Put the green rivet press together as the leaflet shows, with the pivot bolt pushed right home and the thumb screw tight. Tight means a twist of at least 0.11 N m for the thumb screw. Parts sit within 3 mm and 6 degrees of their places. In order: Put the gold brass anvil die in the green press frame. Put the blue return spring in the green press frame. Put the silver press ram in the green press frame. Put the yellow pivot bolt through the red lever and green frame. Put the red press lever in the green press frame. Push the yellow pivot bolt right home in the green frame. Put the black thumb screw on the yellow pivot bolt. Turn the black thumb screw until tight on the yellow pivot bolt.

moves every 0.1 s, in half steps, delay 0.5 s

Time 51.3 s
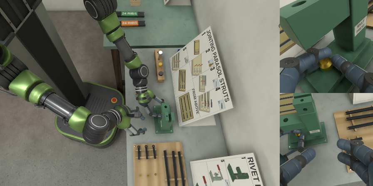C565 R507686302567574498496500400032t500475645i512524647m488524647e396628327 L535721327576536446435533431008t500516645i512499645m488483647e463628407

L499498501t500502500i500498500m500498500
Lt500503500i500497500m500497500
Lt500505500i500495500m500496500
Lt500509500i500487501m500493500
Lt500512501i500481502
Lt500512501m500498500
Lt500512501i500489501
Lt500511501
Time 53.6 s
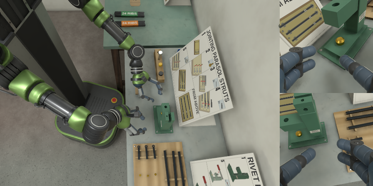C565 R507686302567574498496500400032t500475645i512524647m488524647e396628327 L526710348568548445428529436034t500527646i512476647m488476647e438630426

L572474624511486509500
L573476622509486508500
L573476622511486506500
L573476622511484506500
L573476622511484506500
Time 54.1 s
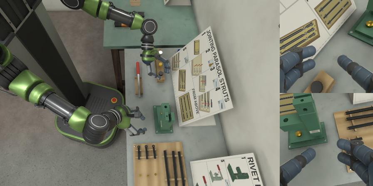C565 R507686302567574498496500400032t500475645i512524647m488524647e396628327 L535700374560564452425525438032t500525645i512476647m488476647e435630423

L573478622509484508500
L572484624509484508500
L563510610509486508500
L547550589508490506500
L526580560505494503500
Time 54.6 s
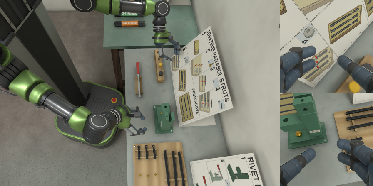C565 R508686302567574498496500400032t500475645i512524647m488524647e396628327 L550696400560571463430525433032t500525645i512476647m488476647e445631421

L509590532504496502500
L498578513
L494560502
L496536501
L497520500
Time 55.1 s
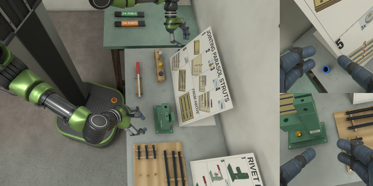C565 R508686302567574498496500400032t500475645i512524647m488524647e396628327 L563696423560576474436525428032t500525645i512476647m488476647e461630426

L497506500
hold
hold
hold
hold
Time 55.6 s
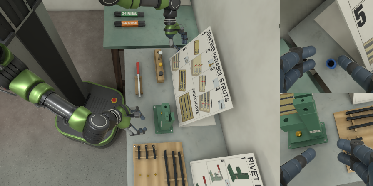C565 R507686302567574498496500400032t500475645i512524647m488524647e396628327 L564711428560577476437526427032t500525645i512476647m488476647e468628428

hold
hold
L499496499
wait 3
L499514499
L500528497
L502542496
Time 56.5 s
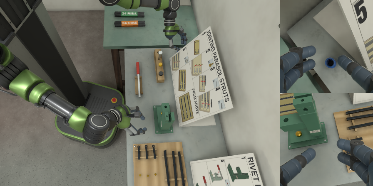C565 R508686302567574498496500400032t500475645i512524647m488524647e396628327 L564712428559577476437526427032t500525645i512476647m488476647e468628429

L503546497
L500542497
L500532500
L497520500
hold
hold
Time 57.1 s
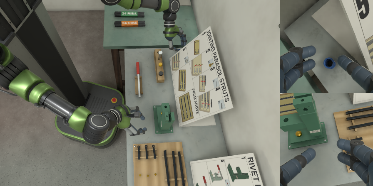C565 R507686302567574498496500400032t500475645i512524647m488524647e396628327 L565716427559577476437526427032t500525645i512476647m488476647e470628429

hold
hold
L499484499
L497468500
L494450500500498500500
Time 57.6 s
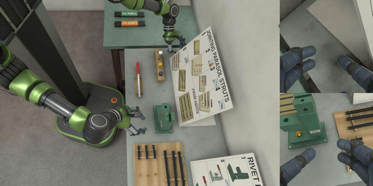C565 R508686302567574498496500400032t500475645i512524647m488524647e396628327 L565722427560577476437526427032t500525645i512476647m488476647e475626431

L490442501500492500500
L477452501500480500500
L464470502500466500500
L453486504500458500500
L449494505500452500500
L449496505499452501500
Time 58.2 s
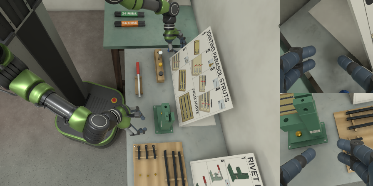C565 R508686302567574498496500400032t500475645i512524647m488524647e396628327 L565719427559577476437526427032t500525645i512476647m488476647e472627430

L450498504499452501500
L456498504500458500500
L463498503500464500500
L476498503
L486500502500488500500
